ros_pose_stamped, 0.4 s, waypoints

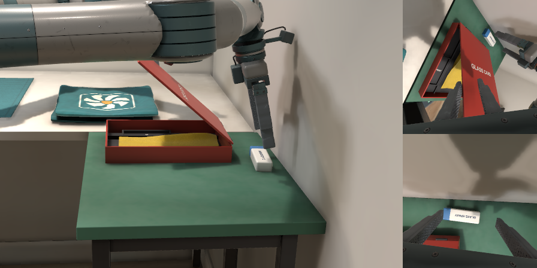R 736 -97 881, 23 -5 -97, -21 -98 0, 128. L 554 149 984, 3 -70 -71, 52 -60 61, 38. Base. Camera 279 -1252 1255, 25 92 -30, 97 -25 4
right_pose: {position: {x: 0.7359, y: -0.0967, z: 0.8806}, orientation: {x: 0.987, y: -0.104, z: 0.119, w: 0.013}}
right_gripper: {position: 0.1276}
left_pose: {position: {x: 0.5537, y: 0.1485, z: 0.9842}, orientation: {x: 0.889, y: 0.254, z: -0.091, w: 0.369}}
left_gripper: {position: 0.0381}
base: {forward: 0.0000, left: 0.0000, turn_left: 0.000}

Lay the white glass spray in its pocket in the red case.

right_pose: {position: {x: 0.7390, y: -0.0714, z: 0.8493}, orientation: {x: 0.987, y: -0.104, z: 0.121, w: 0.012}}
right_gripper: {position: 0.1280}
left_pose: {position: {x: 0.5521, y: 0.1486, z: 0.9829}, orientation: {x: 0.890, y: 0.252, z: -0.093, w: 0.368}}
left_gripper: {position: 0.0380}
